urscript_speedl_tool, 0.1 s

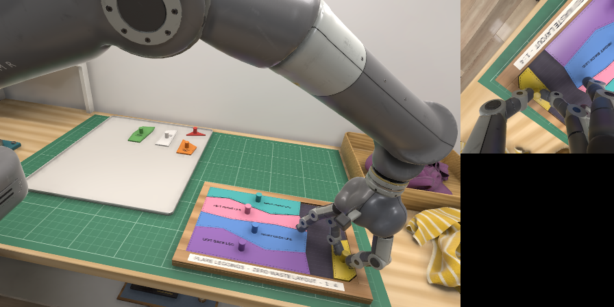R 269 440 392, -4 100 6, -55 -8 83, 8, tips 0 -18 175, 30 94 176, 0 13 178, -30 102 174. Camera 485, 4 50 86, 100 -8 0

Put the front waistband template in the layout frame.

speedl(in_tool([-0.001, -0.010, 0.005, 0.00, 0.00, 0.00]), a=5)
rq_move(255)
set_thumb([0.000, 0.000, 0.000])
set_index([0.000, 0.000, 0.000])
set_middle([0.000, 0.000, 0.000])
set_ring([0.000, 0.000, 0.000])
